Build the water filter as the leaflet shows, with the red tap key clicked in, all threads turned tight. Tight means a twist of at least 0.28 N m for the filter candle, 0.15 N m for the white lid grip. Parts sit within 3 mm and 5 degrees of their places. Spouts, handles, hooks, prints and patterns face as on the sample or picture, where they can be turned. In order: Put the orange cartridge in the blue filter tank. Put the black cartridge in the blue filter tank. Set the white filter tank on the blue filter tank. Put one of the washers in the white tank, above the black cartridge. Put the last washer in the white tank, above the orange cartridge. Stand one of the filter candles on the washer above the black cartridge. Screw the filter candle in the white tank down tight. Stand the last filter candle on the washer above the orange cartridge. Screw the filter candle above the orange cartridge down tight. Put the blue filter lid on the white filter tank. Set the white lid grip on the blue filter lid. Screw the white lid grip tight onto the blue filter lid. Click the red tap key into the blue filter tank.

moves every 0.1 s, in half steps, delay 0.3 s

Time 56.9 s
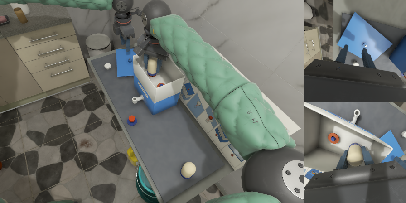C555 R510633376500600500408500540039e556573258 L479648425500600500548500412042e354579406

R500496497500614500500e490488510
R500496497500616500500
R500496497500614500500
R500496497500614500500
R502496496500616500500e487482512
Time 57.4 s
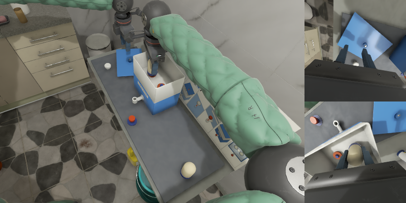C555 R510633376500600500473500596039e555568258 L479648425500600500548500412042e354579406

R502496496500614500500
R501496494499614498500
R501496494500614500500
R499496496500616500500
R500496497499616498500e482480516
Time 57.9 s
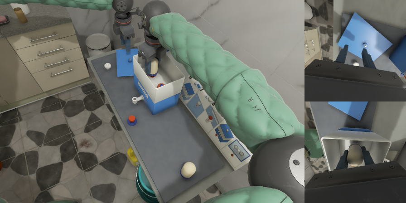C555 R510633377500600500577500564039e553562258 L479648425500600500548500412042e354579406

R500498497499616498500
R500496497500618500500e479476515
R499496496500614500500
R499496496500614500500
R500496497500616500500
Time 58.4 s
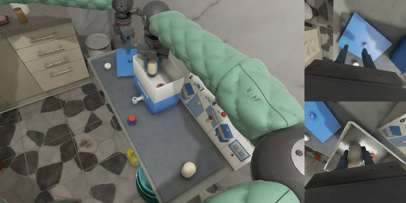C555 R510633376500600500594500466039e551555258 L479648425500600500548500412042e354579406

R500496497500616500500e476476518
R500496497500616500500
R499496498500616500500
R499496498500592500500
R500496497500548500500
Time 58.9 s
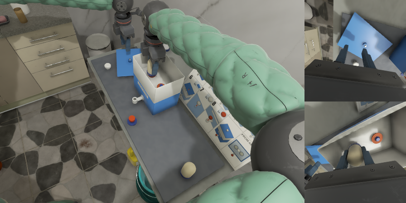C555 R510633376500600500519500402039e546546258 L479648425500600500548500412042e354579406

hold
hold
hold
R498496497500498500511
R498496497500490500500
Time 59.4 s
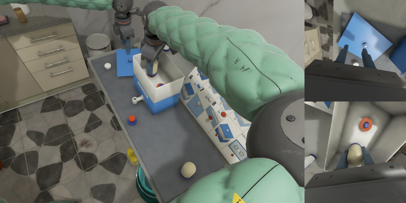C555 R510633376500600500457500410039e542540259 L479648425500600500548500412042e354579406

R500496497500464500500e504524512
R500496497500434500500
R500498497500410500500
R500498497500398500500
R500498497500392500500
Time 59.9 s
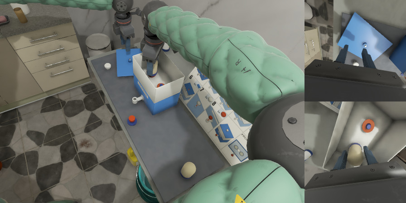C555 R510633376500600500474500403050e543540259 L479648425500600500548500412042e354579406

R500496497500392500500e514546512
R500496497500394500500
R499496498500394500500
R499498496500392500500
R500498497500390500500e508542511
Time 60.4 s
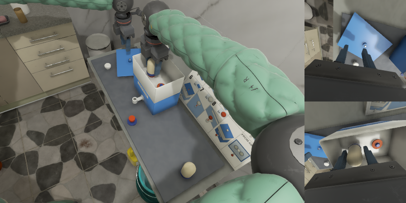C555 R510633376500600499562499421050e548549258 L479648425500600500548500412042e354579406

R500498497500394500500
R499496498500394500500
R499496498501394502500
R500498497500392500500e504534509
R500498497500394500500
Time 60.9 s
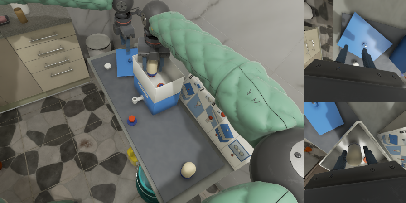C555 R510633376501600500600499507050e552557258 L479648425500600500548500412042e354579406

R498496497500394500500
R500498497500392500500
R500496497500392500500
R500498497500394500500e501530509
R500496497500394500500
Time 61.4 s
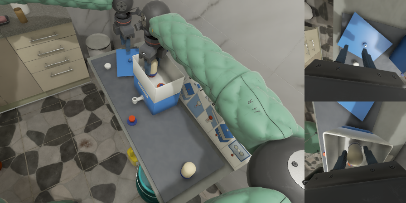C555 R510633376501600500550500587050e554564258 L479648425500600500548500412042e354579406

R499496498500390500500
R499496498500392500500
R500498497500392500500e498526511
R500496497500392500500
R499498496500392500500
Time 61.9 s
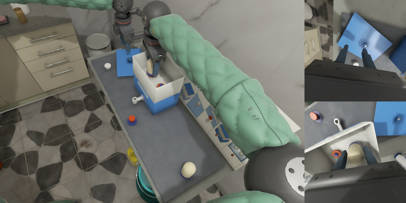C555 R510633376500600500457500590050e556570258 L479648425500600500548500412042e354579406

R498498497500402500460
R499498498500438500460
R499496498500482500460
R500496497500522500460
R500496497500550500500e493498510
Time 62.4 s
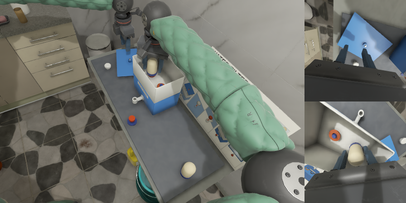C555 R510633376500600500402500521050e557575258 L479648425500600500548500412042e354579406

R500496497500578500500
R500496497500602500500
R500496497500614500500e489490513
R500496497500614500500
R500496497500614500500
